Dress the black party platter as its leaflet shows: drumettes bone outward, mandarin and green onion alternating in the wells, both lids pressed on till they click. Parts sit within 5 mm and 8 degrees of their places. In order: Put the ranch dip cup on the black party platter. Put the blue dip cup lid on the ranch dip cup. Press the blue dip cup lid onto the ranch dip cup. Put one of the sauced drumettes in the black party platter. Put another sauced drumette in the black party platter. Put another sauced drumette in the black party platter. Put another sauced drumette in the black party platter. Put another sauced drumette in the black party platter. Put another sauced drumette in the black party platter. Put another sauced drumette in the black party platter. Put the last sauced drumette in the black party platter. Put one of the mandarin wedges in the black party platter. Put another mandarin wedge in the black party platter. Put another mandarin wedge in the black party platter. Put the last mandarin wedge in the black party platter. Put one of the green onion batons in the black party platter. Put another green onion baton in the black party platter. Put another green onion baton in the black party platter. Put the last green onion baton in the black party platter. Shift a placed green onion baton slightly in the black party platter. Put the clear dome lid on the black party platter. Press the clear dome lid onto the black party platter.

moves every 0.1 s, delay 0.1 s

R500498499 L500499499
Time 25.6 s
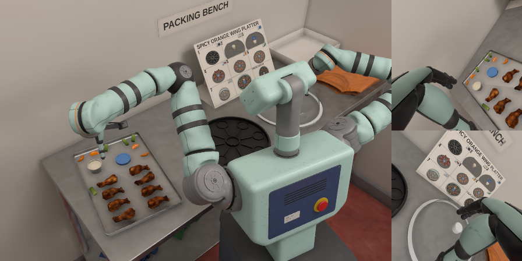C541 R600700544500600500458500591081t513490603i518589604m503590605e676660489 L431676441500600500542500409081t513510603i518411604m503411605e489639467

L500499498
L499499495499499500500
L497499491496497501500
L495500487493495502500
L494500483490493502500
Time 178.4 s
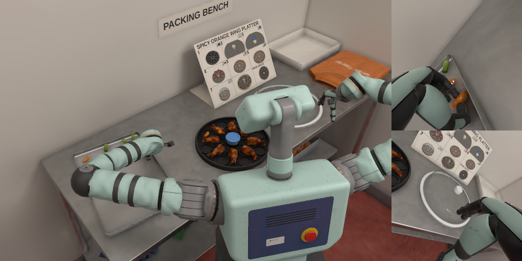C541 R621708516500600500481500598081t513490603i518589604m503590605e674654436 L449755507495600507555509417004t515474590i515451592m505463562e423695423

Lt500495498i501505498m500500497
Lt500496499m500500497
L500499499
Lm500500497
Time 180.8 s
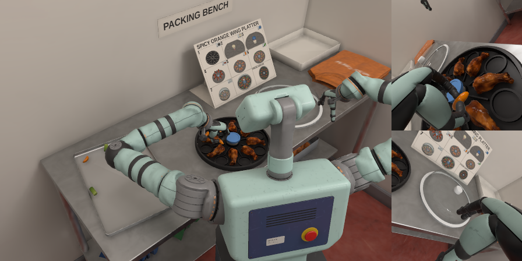C541 R621708516500600500481500598081t513490603i518589604m503590605e674653437 L527739510509600503407509463001t515471590i515453592m505462553e442705460

L563502502501541499500
L556504501501537499500
L547505501501531499500
L532504500501521499500
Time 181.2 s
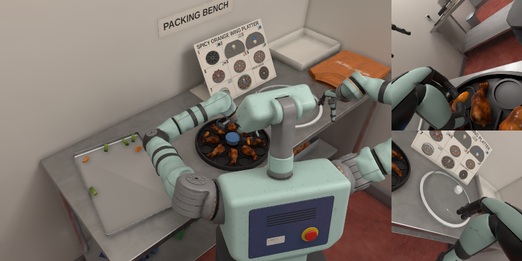C541 R622708516500600500481500598081t513490603i518589604m503590605e674653436 L554741511510599497403510524001t515472590i515453592m505462553e470710479

L518502499501512500500
L507500499501505500500
hold
hold
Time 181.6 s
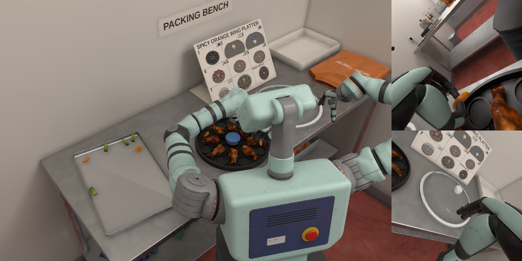C541 R622708516500600500481500598081t513490603i518589604m503590605e674653436 L565742511509599495411510545001t515472590i515453592m505462553e484710483

hold
hold
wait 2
L498498499
hold
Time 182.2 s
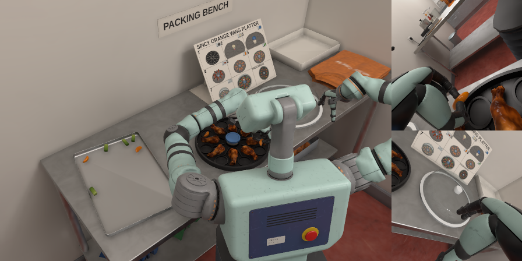C541 R622708516500600500481500598081t513490603i518589604m503590605e674653436 L565742512509599496411510545001t515472590i515453592m505462553e483710483

hold
hold
L499507499
L499515499
L500517499
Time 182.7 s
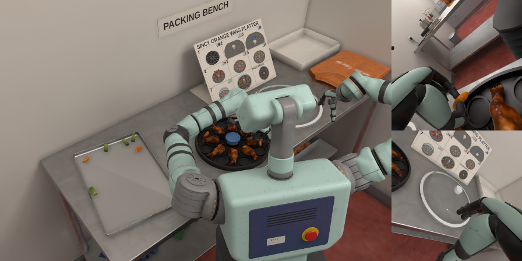C541 R621708516500600500481500598081t513490603i518589604m503590605e674653436 L564743512509599496411510545001t515472590i515453592m505462553e483711483

L500517499
L499514498
L499510498t500496499
Lt500499499i500502499
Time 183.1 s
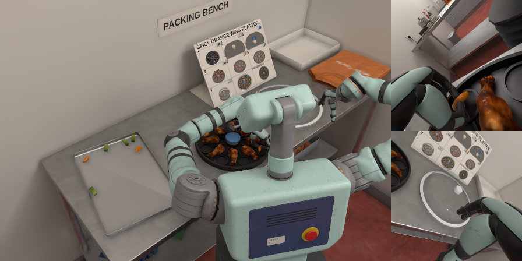C541 R621708516500600500481500598081t513490603i518589604m503590605e674653436 L564752512509599495411510545001t515472590i515453592m505462553e484716482

L499500499t500501500i500499500
Lt500502500i500498500
Lt500502500i500498500
Lt500503500i500497500
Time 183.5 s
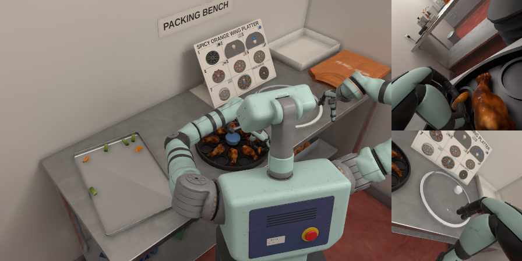C541 R621708516500600500481500598081t513490603i518589604m503590605e674653436 L564753512509599496411510545003t515473590i515452592m505462553e484717482

Lt500504500i499494500m500500501
Lt500502500m500501504
Lm500502506
Lm500501506
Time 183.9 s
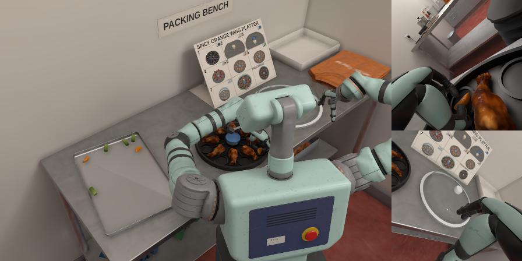C541 R621708516500600500481500598081t513490603i518589604m503590605e674653436 L564753512509599496411510545009t515476590i515447592m505462554e484717482

Lm500500505
hold
Lm500500502
hold
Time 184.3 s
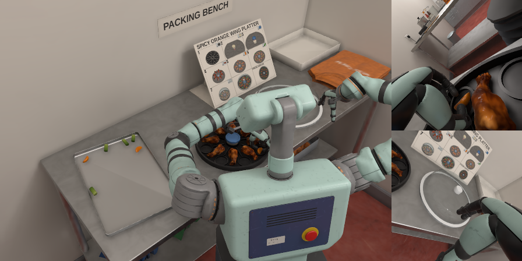C541 R621708516500600500481500598081t513490603i518589604m503590605e674653436 L564753512509599496411510545009t515476590i514445592m505464562e484717482

Lm500500501
L500498499
L500493499
L498487498t500502500i500498499
L492479498500495500500
L484473499500489500500
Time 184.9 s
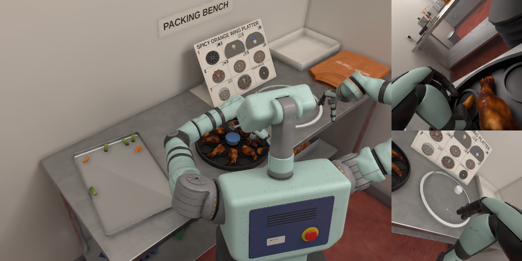C541 R622708516500600500481500598081t513490603i518589604m503590605e674653436 L564749512509599496411510544010t515477590i514444592m505464562e483715482

L472475499500480501500i500499500
L461482499500471502500
L452490499500465502500t500501500
L446496500500461502500
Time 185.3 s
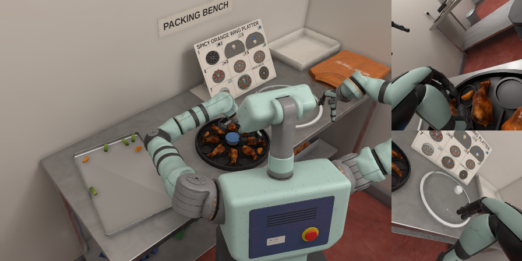C541 R621708516500600500481500598081t513490603i518589604m503590605e674653436 L550741512508600500401508509012t515478590i514443591m505464562e467710478

L445498500499460502500
L445499499499460502500
L445499499499459502500
L446499500498459501500
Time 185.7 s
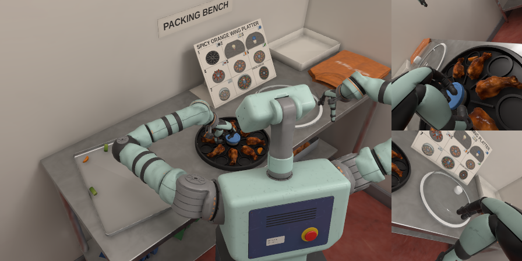C541 R621708516500600500481500598081t513490603i518589604m503590605e674653436 L525740512504600503414505450013t514479590i514443591m505464562e444703463

L446499500498459501500
L445499500498459502500
L445499501497459502500
L445499501497458501500
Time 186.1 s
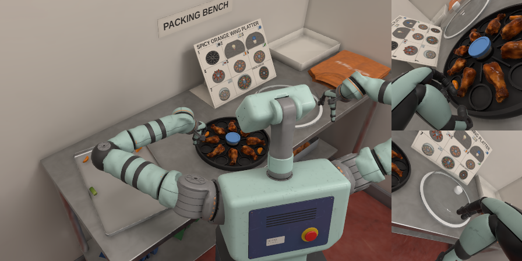C541 R621708516500600500481500598081t513490603i518589604m503590605e674653437 L501740513501600502460502408013t514479590i514443591m505464562e432696448

L445498501497458501500
L444498501497459501500
L444499501497459501500
L445499501497458501500
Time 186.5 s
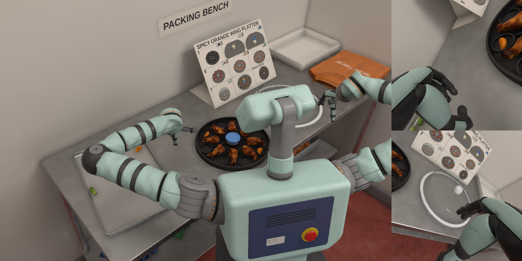C541 R621708516500600500481500598081t513490603i518589604m503590605e674653437 L476740514501600498522498402013t514479590i514443591m505464562e428690439

L445499501498458500500
L446500501498459500500
L451503500498464500500
L459506500498469500500
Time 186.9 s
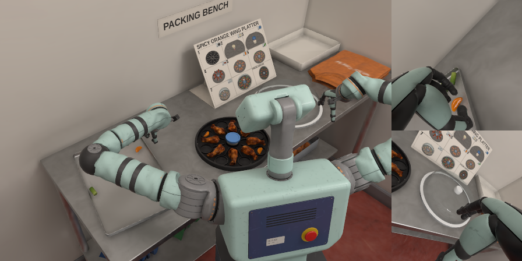C541 R621708516500600500481500598081t513490603i518589604m503590605e674653437 L453741514504600497575495434013t514479590i514443591m505464562e428687437

L472506500498478500500
L484505500499487500500
L493503499
hold
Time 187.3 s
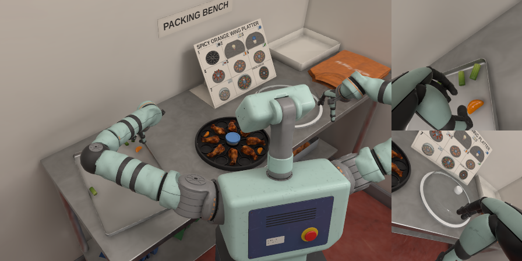C541 R621708516500600500481500598081t513490603i518589604m503590605e674653437 L442743515506600497590493457013t514479590i514443591m505464562e428688438

hold
hold
L500499500500499500500
L500500500
L501506499
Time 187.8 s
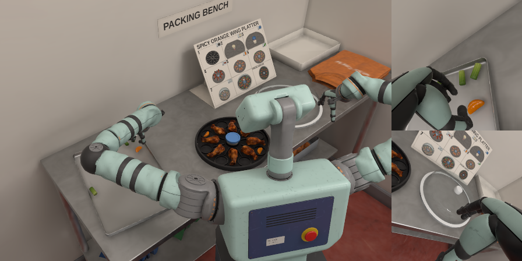C541 R621708516500600500481500598081t513490603i518589604m503590605e674653437 L441744514506600497591493458013t514479590i514443591m505464562e428688438

L501513499
L500517499
L500518499
L500514499
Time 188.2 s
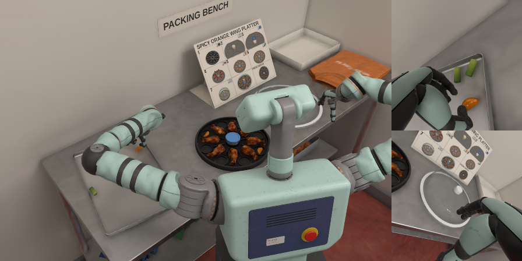C541 R621708516500600500481500598081t513490603i518589604m503590605e674653437 L441750514506600496591493459013t514479590i514443591m505464562e428691439

L500509499t500497500i500503500
L500504499t500495500i500505500
hold
Li500505500
